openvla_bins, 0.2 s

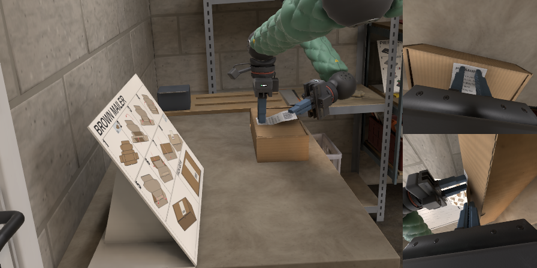R 270 -65 1296, -81 41 -41, 24 88 41, 1. L 175 -49 1287, 3 95 32, 5 -32 95, 24. Base. Camera 463, -6 -94 -32

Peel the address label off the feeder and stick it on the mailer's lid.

128 128 128 127 128 128 24 128 130 128 128 128 128 58 128 128 128
